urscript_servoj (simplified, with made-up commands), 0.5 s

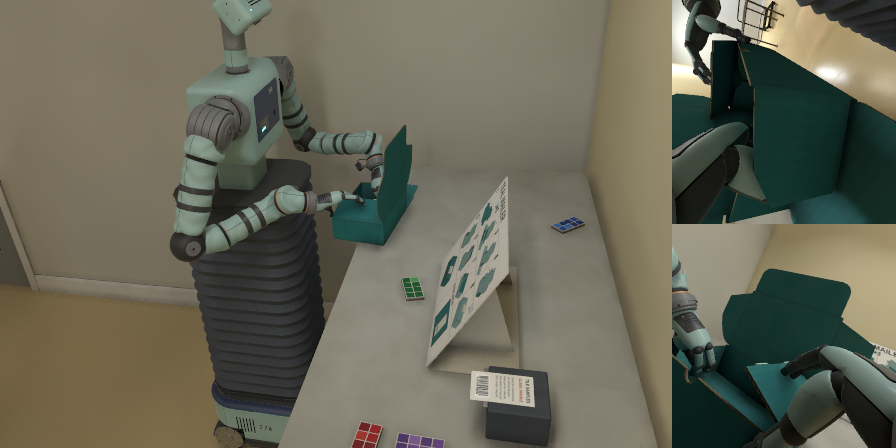R joints -14 28 -44 132 -17 -38 71, 302 -45 89, 42 52 -74, 84 7 53, 81, tips 14 -11 103, 18 81 106, 3 89 106. L joints 4 27 -19 113 72 -74 -57, 389 143 18, 51 -3 -86, 3 100 -1, 0, tips 10 -35 103, 20 -44 104, 4 -45 104. Torso joints 346. Base. Camera 687 -1552 922, -24 84 -49, 97 23 -7
right: servoj([-0.2398, 0.4836, -0.7656, 2.3048, -0.2882, -0.6693, 1.2365])
right: rq_move(0)
right: set_thumb([0.014, -0.011, 0.103])
right: set_index([0.018, 0.081, 0.106])
right: set_middle([0.003, 0.089, 0.106])
left: servoj([0.0661, 0.4731, -0.3335, 1.9672, 1.2514, -1.2872, -0.9880])
left: rq_move(255)
left: set_thumb([0.010, -0.035, 0.103])
left: set_index([0.020, -0.044, 0.104])
left: set_middle([0.004, -0.045, 0.104])
set_torso([0.346])
set_base([0.000, 0.000, 0.0000])

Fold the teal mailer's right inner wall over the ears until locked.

right: servoj([-0.0762, 0.3207, -0.7904, 2.3373, 0.1460, -1.4159, 1.1316])
right: rq_move(3)
right: set_thumb([0.011, -0.007, 0.104])
right: set_index([0.017, 0.080, 0.107])
left: servoj([0.0672, 0.4691, -0.3381, 1.9451, 1.2499, -1.2818, -1.0041])
left: set_thumb([0.016, -0.057, 0.092])
left: set_index([0.016, -0.030, 0.097])
left: set_middle([0.004, -0.039, 0.101])
set_base([0.000, 0.000, -0.0001])
